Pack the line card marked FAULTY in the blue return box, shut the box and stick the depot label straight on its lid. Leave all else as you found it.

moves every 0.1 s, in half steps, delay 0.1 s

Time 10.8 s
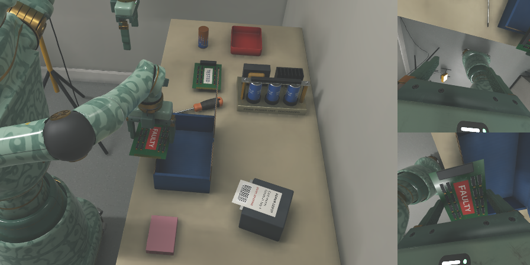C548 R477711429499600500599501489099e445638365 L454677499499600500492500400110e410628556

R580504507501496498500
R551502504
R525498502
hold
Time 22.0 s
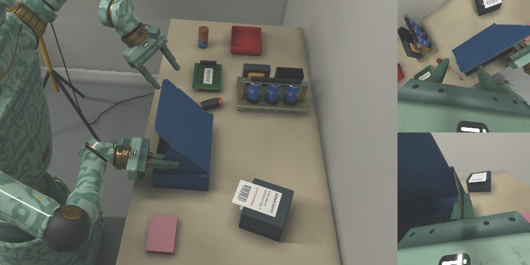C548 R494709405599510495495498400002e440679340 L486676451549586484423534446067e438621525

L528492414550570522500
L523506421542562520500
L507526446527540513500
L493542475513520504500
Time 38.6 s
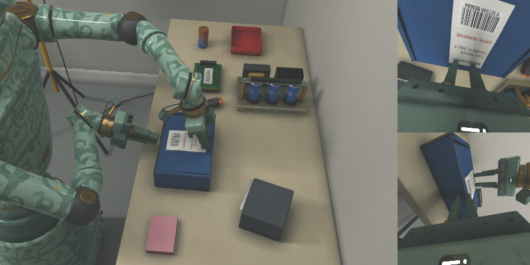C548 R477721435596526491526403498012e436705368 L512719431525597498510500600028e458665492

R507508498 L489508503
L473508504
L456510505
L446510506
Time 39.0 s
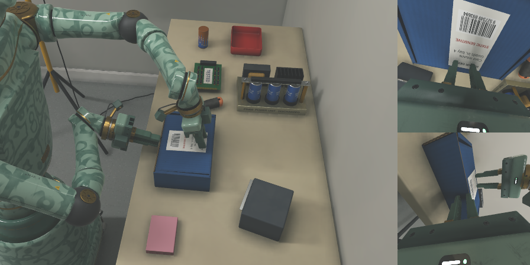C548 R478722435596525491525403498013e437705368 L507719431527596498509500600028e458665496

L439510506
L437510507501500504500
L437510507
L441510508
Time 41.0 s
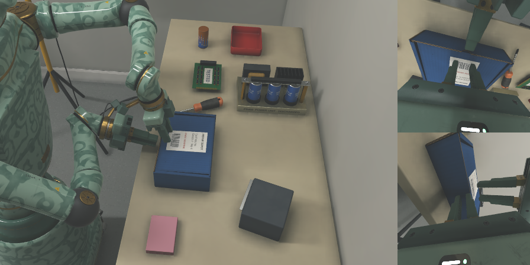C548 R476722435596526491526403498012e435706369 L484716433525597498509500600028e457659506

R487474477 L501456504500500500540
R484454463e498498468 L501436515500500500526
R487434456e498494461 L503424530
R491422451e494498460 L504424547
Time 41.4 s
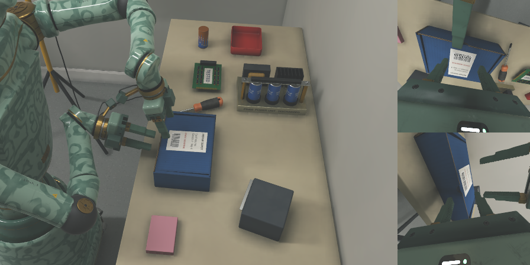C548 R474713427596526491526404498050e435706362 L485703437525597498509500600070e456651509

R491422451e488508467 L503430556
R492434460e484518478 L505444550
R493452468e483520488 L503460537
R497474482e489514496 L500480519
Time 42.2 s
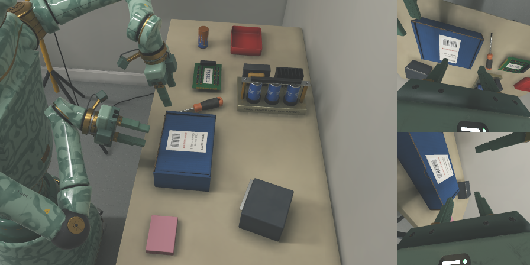C548 R472698417596526491526403498050e431710356 L486689448525597498509500600070e451644518

hold
hold
hold
hold
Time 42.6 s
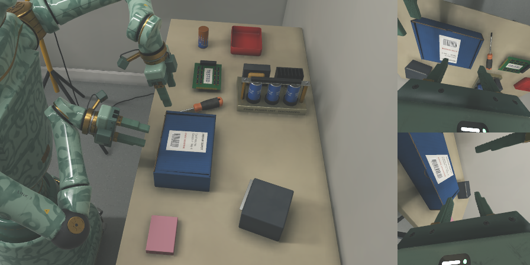C548 R472698417596526491526403498050e431710356 L486689448525597498509500600070e451644518

hold
hold
hold
hold
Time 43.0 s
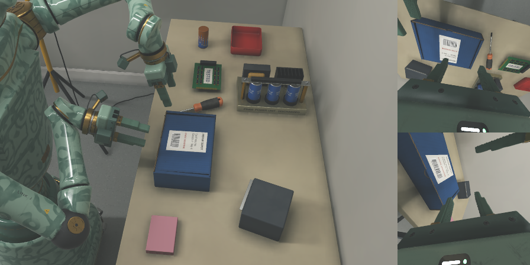C548 R472698417596526491526403498050e431710356 L486689448525597498509500600070e451644518

done
